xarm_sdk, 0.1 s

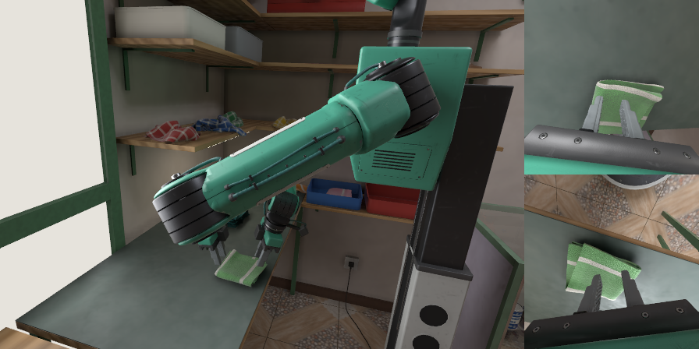R 368 61 879, 30 -3 -95, -45 88 -17, 31. L 492 88 870, -15 -22 -96, 3 -98 22, 27. Base. Camera 142 830 1387, 28 -92 -28, -95 -30 5
right.set_servo_cartesian([368.0, 61.2, 879.0, -169.9, 14.7, -150.1])
right.set_gripper_position(237)
left.set_servo_cartesian([492.3, 88.4, 870.0, 167.3, 8.9, -0.2])
left.set_gripper_position(209)
base.move(0.0, 0.0, 0.0)

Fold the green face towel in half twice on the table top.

right.set_servo_cartesian([363.6, 51.5, 878.4, -166.9, 16.4, -142.5])
right.set_gripper_position(225)
left.set_servo_cartesian([492.1, 81.8, 869.9, 168.7, 9.1, 0.0])
left.set_gripper_position(198)
